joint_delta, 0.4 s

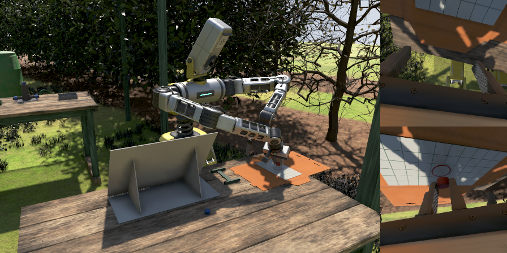R joints 83 -7 -107 50 -51 54 -66, 466 168 42, -18 55 -82, -95 -32 0, 20. L joints 101 47 -123 121 96 -71 59, 307 196 39, -24 4 -97, -15 -99 0, 110. Torso joints 384. Base. Camera 1207 -959 647, -75 59 -32, 62 79 1

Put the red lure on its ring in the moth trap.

R477491498476495496482498 B500500500
